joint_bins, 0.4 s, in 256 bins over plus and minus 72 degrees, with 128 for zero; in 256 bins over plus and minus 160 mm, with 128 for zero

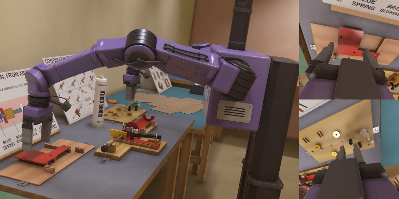R joints 116 80 51 84 -56 -93 50, 472 -547 77, 0 1 -100, -35 -94 -1, 28. L joints 108 15 29 53 -16 -74 25, 652 245 63, 0 0 -100, -19 -98 0, 94. Torso joints 770. Base. Camera 227 1367 492, 7 -98 -21, -99 -10 12

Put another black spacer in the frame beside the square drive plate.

126 128 130 127 128 128 127 76 128 128 128 128 128 128 128 255 128 128 128 128
